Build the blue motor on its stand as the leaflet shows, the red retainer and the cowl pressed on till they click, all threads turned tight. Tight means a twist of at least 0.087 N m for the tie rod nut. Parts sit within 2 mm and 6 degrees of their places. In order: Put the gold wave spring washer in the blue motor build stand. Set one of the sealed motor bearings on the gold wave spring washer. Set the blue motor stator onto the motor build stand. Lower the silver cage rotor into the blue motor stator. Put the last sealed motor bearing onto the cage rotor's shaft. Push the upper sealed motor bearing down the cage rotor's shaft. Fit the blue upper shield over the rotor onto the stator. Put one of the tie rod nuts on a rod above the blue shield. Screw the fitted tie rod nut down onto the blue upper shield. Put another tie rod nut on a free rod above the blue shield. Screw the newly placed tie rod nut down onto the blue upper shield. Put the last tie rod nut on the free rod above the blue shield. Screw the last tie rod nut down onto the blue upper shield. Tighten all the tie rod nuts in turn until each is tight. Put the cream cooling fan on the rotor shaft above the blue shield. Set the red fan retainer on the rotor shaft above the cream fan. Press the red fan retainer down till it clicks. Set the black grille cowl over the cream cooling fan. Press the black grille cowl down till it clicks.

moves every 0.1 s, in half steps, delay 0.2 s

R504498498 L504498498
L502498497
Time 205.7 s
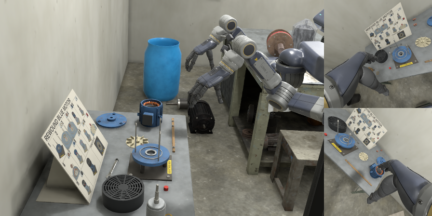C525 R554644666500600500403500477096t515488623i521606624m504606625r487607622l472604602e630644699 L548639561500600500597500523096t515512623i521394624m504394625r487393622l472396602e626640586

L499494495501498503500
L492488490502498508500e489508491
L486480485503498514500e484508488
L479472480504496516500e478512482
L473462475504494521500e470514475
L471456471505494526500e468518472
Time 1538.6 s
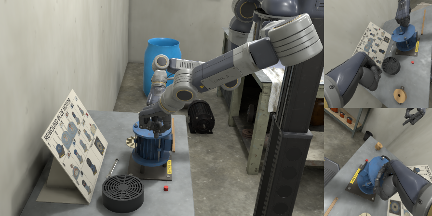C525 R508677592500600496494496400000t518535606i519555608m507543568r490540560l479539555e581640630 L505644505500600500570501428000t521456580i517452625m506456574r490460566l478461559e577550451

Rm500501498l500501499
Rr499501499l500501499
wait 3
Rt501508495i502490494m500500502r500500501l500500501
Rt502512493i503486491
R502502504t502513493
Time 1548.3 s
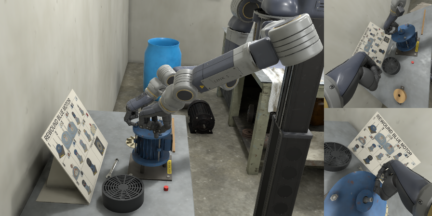C525 R484677580495600499402495482000t517535606i519555609m506545562r490543556l478542551e577639629 L505644505500600500570501428000t521456580i517452625m506456574r490460566l478461559e577550451

R503500502500562500500
R502500504499544502500
hold
hold
hold
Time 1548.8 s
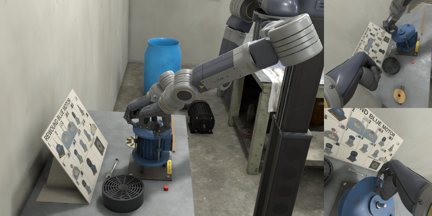C525 R484677580495600502406495532001t516534606i520555609m506545562r490543556l478542551e570638624 L505644505500600500570501428000t521456580i517452625m506456574r490460566l478461559e577550451

hold
Rt504508496
R502502504500506500500t505512494i502487492m500500501r500500501
R502502504500520500500t505519488i503482486l500499501
R502502504500532500500t505521487i504479484
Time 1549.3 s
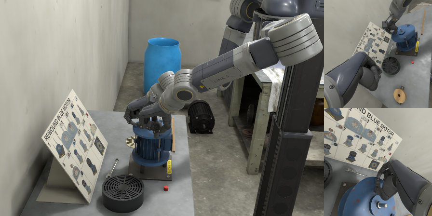C525 R484677580495600502407495536001t516534606i520555609m506545562r490543556l478542551e569637624 L505644505500600500570501428000t521456580i517452625m506456574r490460566l478461559e577550451

R502502504500538500500t505522486e466486482
R502502504498532499500r500500499l500500499
R502502504498516499500
hold
hold
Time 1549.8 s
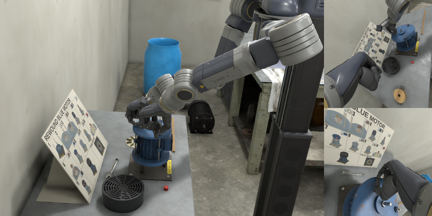C525 R485677580495600503419494558001t517534606i519555609m506545563r490543557l478541552e563635620 L505644505500600500570501428000t521456580i517452625m506456574r490460566l478461559e577550451

hold
hold
hold
Rt501513493i502487492
R501500503t500501499i500498499
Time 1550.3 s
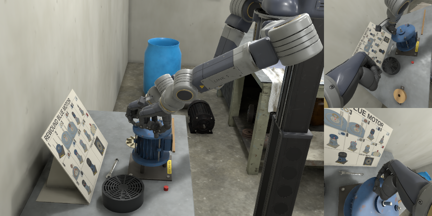C525 R485677580496600503420495560000t518535606i519555609m506545563r490543556l478541551e563635620 L505644505500600500570501428000t521456580i517452625m506456574r490460566l478461559e577550451

Rt501499500i500501500
Rt501497500i499503500
R501500503500500500500t501495501i499504500
R502500501t500493500i499509500m500499502r500499502l500500501
Rt499496500i499507499m500499506r500498504l501499504
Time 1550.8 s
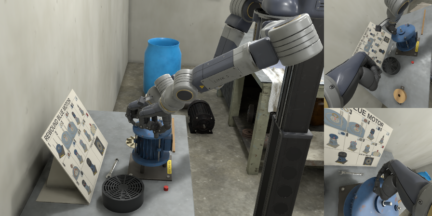C525 R485677580496600503420495560001t518534606i519555609m506545563r490543556l478541551e563635620 L505644505500600500570501428000t521456580i517452625m506456574r490460566l478461559e577550451

Rt499500499m500498507l501499503
R502494501t500503500i500501499m500499507r500499506l501498505
R502480501m500500505l500500503
R502462504t500501500m500501504r500500504l500500503
R502448504l500500502
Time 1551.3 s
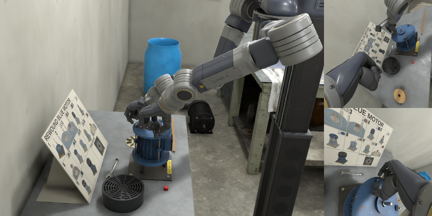C525 R485677580496600503420495560010t518529606i518564608m506543570r490541560l478540554e563635620 L505644505500600500570501428000t521456580i517452625m506456574r490460566l478461559e577550451

R502442501r500500502
R502462501r500500502l500500501
R502486501l501500501
Rr500499501
hold
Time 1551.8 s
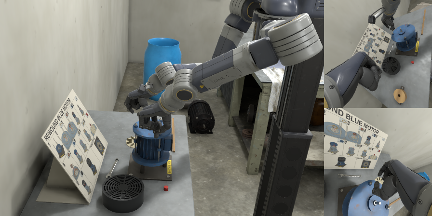C525 R485665580496600503420495560009t518530606i518564608m506544574r490541565l478540558e561634619 L505644505500600500570501428000t521456580i517452625m506456574r490460566l478461559e577550451

Rl500499501
hold
Rt500500501i499501502l500500501
Rt501494508i498509511
Rt501478517i497525517
Rt500466516i498534513
Rt498468509i500528505
Rt497477501i500517499
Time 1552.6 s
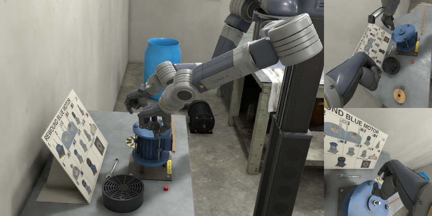C525 R485665580496600503420495560021t519523615i516574619m506544574r490540566l479539560e561634619 L505644505500600500570501428000t521456580i517452625m506456574r490460566l478461559e577550451

Ri500508499
Rt498495499
hold
hold
R499494525500496500500t500508501i500493501
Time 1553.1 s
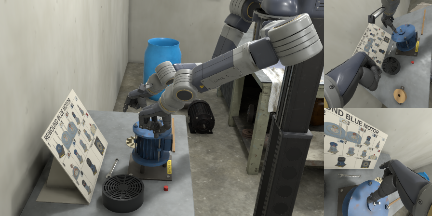C525 R485665580496600503420495560071t516488623i515605624m506544574r490540566l479539560e561634619 L505644505500600500570501428000t521456580i517452625m506456574r490460566l478461559e577550451

R493492551500492500500t500513501i500488501
R484500574498484499500t500514501i500488500
R478512587498474499500t500510501i500493499
R476534586498468499500t500505499i500492499
R480554581498466499500t500503498i500488500
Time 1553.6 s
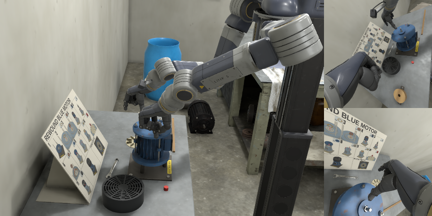C525 R482664589496600503416496554054t515498625i515592626m506544574r490540566l479539560e565636624 L505644505500600500570501428000t521456580i517452625m506456574r490460566l478461559e577550451

R489568573498468499500t500508499i500488500
R498578566500472500500t500511500i500488500
R508582561500474500500t500512500i500489500
R518584560499474497500t500511500i500495500
R523586558499472497500t500509500i500496500
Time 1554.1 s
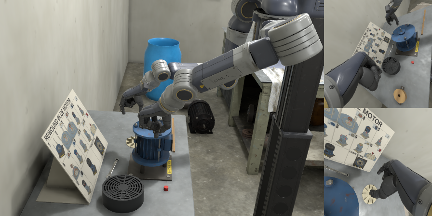C525 R478680611498600501404498528035t515510624i515577625m506544574r490540566l479539560e578639631 L505644505500600500570501428000t521456580i517452625m506456574r490460566l478461559e577550451

R524584554500472500500t500499500i500497500
R523580547500472500500t501503500i501491499m500500499r500501499l500500499
R520574537500474500500t500504500i500499500m499500500r500501500
R513558522500484500500t500507499i500496499
R507540509501494498500t499503500i499504500m500500501r500500501
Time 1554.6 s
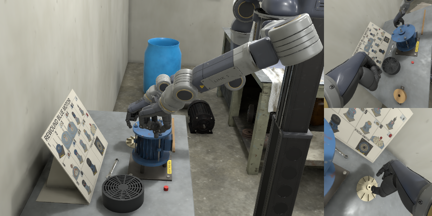C525 R483703625500600500400500502022t515519624i515568625m506544574r490540566l479539560e586640631 L505644505500600500570501428000t521456580i517452625m506456574r490460566l478461559e577550451

R503522502t500501500l500500501
R502510501
R502504501
hold
hold
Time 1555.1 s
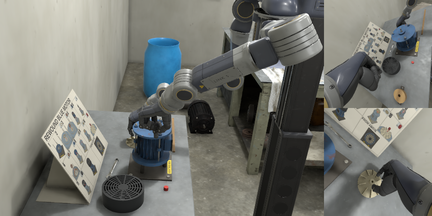C525 R484713628501600500400501495017t515524624i515569625m506544575r490540566l478539560e585640631 L505644505500600500570501428000t521456580i517452625m506456574r490460566l478461559e577550451

R504516500499498509500
R507530500499498518500
R506534501499498513500
R503526502
R502514501501500503500
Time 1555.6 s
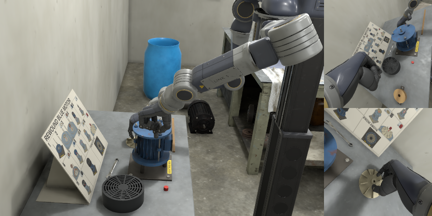C525 R485717628494600500400494494017t515524624i515569625m506544575r490540566l478539560e586640631 L505644505500600500570501428000t521456580i517452625m506456574r490460566l478461559e577550451

hold
hold
hold
hold
hold
Rt500504500i500496500
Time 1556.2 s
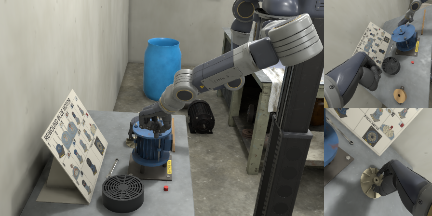C525 R484720628491600500401491493017t515525624i515569625m506544575r490540566l478539560e586640631 L505644505500600500570501428000t521456580i517452625m506456574r490460566l478461559e577550451

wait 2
Rt500503500i500496500
Ri500496500
Rt499503500i500498500
Ri500501500
R503504502t500503500
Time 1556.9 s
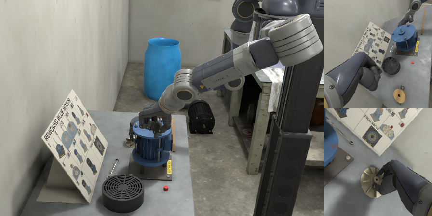C525 R484720628491600500401491493010t515530624i515565625m506544574r490540566l478539560e586640631 L505644505500600500570501428000t521456580i517452625m506456574r490460566l478461559e577550451

Rt500503500
Rt500503500
Rt500501500
Rt500506498i501492498m500500499r500500499l501500499
Rt501513496i502485496m500500497r500500497l501500497
Rt501519493i503480493
Rm500500497r500500497
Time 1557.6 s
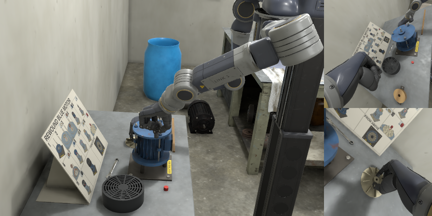C525 R485720628491600500401491493008t515532624i515567626m506544575r490540566l478539560e586640631 L505644505500600500570501428000t521456580i517452625m506456574r490460566l478461559e577550451

Rm500500497r500500497l501500497
Ri503482494m500500497
Rt502517494m500500497r500500497
Rm500500497r499500497l500500498
hold
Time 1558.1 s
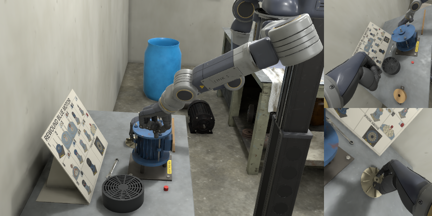C525 R484720628491600500401491493005t515534623i515564625m507544569r491540561l480539555e586640631 L505644505500600500570501428000t521456580i517452625m506456574r490460566l478461559e577550451

Rm500500497r500501497l500500498
hold
Rm500500497r500501498l500501498
R502490501
R502466501500502500500
R497436498500504500500m500501499r500501499l500501499
R495414492500506500500
R493402489
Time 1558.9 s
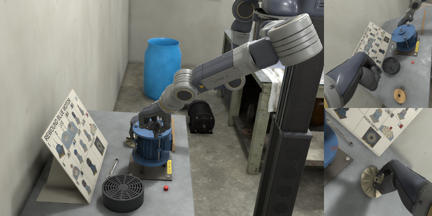C525 R484719628492600500401492493006t516533624i515564625m507544564r490541557l479540552e587640631 L505644505500600500570501428000t521456580i517452625m506456574r490460566l478461559e577550451

R493400484r499502499l500501500
R493398477498502499500
R496400472498504499500
R502402466500504500500
R508406458500506500500
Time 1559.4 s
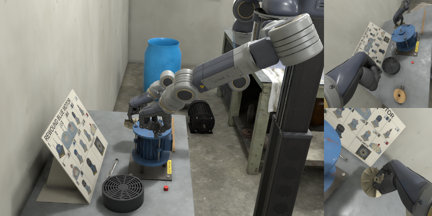C525 R482691624491600500400491497006t516533624i515564625m507545563r490543556l478542551e590640630 L505644505500600500570501428000t521456580i517452625m506456574r490460566l478461559e577550451

R518412450500508500500
R526420441500508500500
R534430432500506500500
R540442426
R544454419
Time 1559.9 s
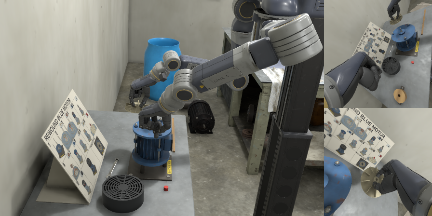C525 R485666611491600501400491504006t516533624i515564625m507545563r490543556l478542551e588640631 L505644505500600500570501428000t521456580i517452625m506456574r490460566l478461559e577550451

R547466414500496500500
R548484417498492499500
R544500422498488499500
R533516441
R519528472
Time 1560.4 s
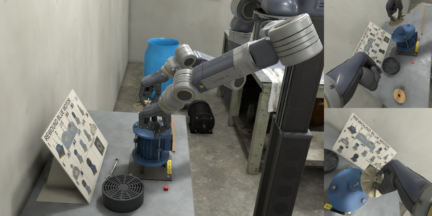C525 R497655588491600500400491502006t516533624i515564625m507545563r490543556l478542551e585640631 L505644505500600500570501428000t521456580i517452625m506456574r490460566l478461559e577550451

R507528492
R503518499
R503510502
hold
hold
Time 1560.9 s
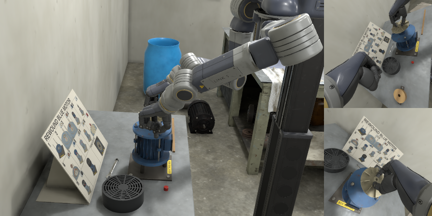C525 R501661579491600500400491499006t516533624i515564625m507545563r490543556l478542551e586640631 L505644505500600500570501428000t521456580i517452625m506456574r490460566l478461559e577550451

hold
R501502503501498498500
R501504503502496497500
R501502503
hold
hold
